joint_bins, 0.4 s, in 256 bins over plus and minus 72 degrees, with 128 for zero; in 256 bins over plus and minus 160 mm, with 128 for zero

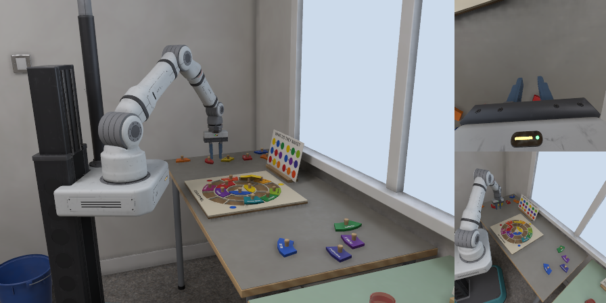R joints -66 52 84 0 45 -37, 314 566 63, 0 -1 -100, -97 -22 1, 30. Torso joints 483. Base. Camera 482 -1238 575, -6 96 -26, 100 6 -2

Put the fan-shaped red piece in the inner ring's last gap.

119 144 94 128 146 137 70 128 128 128 128
